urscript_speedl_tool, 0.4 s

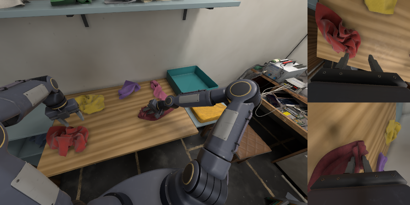R -51 611 485, -71 67 24, -63 -75 22, 22. L -403 482 319, 0 100 0, 86 0 50, 60. Base. Camera 1422, 0 73 68, 100 0 0

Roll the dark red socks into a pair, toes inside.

speedl(in_tool([0.001, 0.001, -0.039, 0.00, 0.00, 0.00]), a=5) # right
rq_move(203) # right
speedl(in_tool([0.000, 0.000, 0.000, 0.00, 0.00, 0.00]), a=5) # left
rq_move(115) # left
set_base([0.000, 0.000, 0.000])
